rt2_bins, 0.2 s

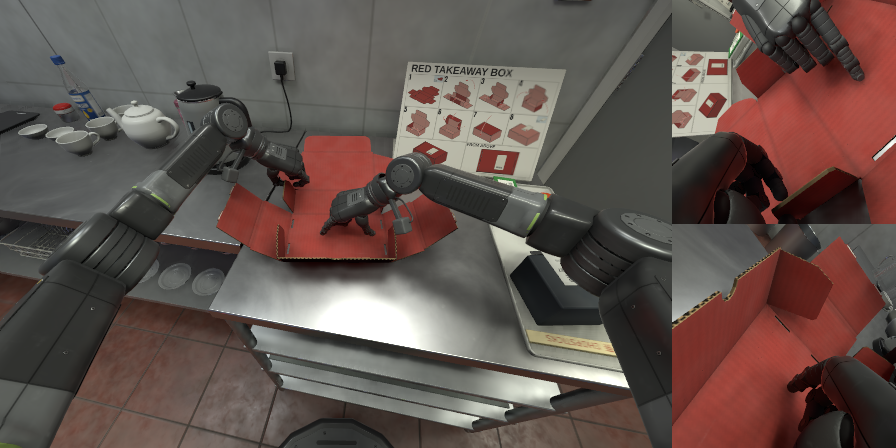R 562 -20 812, 18 4 -98, 0 100 4, 76, tips 15 -17 119, 15 103 125, 6 44 74, -10 40 66, -21 39 60. L 689 122 855, 33 -1 -94, 0 100 -1, 6, tips 17 -30 107, 19 -58 108, 6 -44 74, -10 -40 66, -21 -39 59. Base. Head 0 38. Camera 151 1 1276, 69 0 -73, 1 -100 0

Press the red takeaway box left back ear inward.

0 128 128 128 128 128 128 94 128 128 128 128 128 128 128 128 128 128 128 128 128 128 128 128 128 128 128 128 128 255 128 126 128 128 132 128 128 128 128 128 128 128 128 128 128 128 128 128 128 128
